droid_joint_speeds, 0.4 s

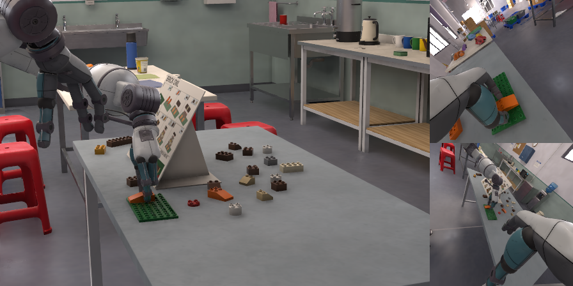R joints -16 58 61 123 -78 90 142, 386 -539 294, 1 0 -100, 66 75 0, 119, tips 21 -14 152, 30 130 154, 6 130 155. L joints 82 30 -83 101 79 -51 -24, 597 -99 31, 0 -1 -100, -3 100 -1, 20, tips 21 -31 153, 22 -87 155, 9 -56 78. Torso joints 494. Base. Camera 296 -1836 554, 26 94 -22, 96 -28 -2

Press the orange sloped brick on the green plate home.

[0.00, 0.00, 0.00, 0.00, 0.00, 0.00, 0.00, 0.00, 0.000, 0.000, 0.000, 0.000, 0.000, 0.000, 0.000, 0.000, 0.000, 0.04, 0.01, 0.03, 0.04, 0.02, -0.04, 0.03, 0.82, 0.002, 0.003, 0.000, 0.000, 0.000, 0.000, 0.000, 0.002, 0.028, 0.000, 0.000, 0.000, 0.000]
